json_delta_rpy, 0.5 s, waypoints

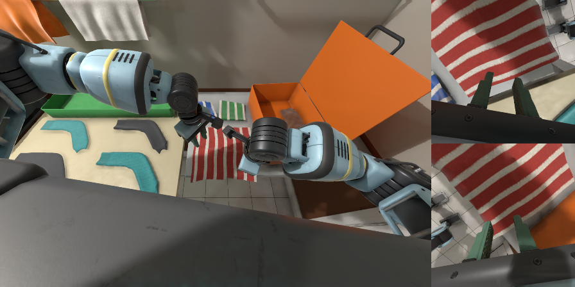R 406 -54 872, 26 6 -96, 94 -23 24, 34. L 459 114 876, 4 -9 -99, -87 49 -8, 32. Base. Head 9 57. Camera 179 11 1308, 53 9 -84, 16 -99 0

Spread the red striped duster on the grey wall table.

{"right": {"position": {"x": 2.0, "y": 38.0, "z": -15.5}, "rotation": {"roll": -5.1, "pitch": 9.0, "yaw": -31.7}}, "left": {"position": {"x": 60.7, "y": -29.9, "z": -21.9}, "rotation": {"roll": 2.8, "pitch": 0.9, "yaw": -24.0}}, "head": {"pan": 0.0, "tilt": -0.1}}
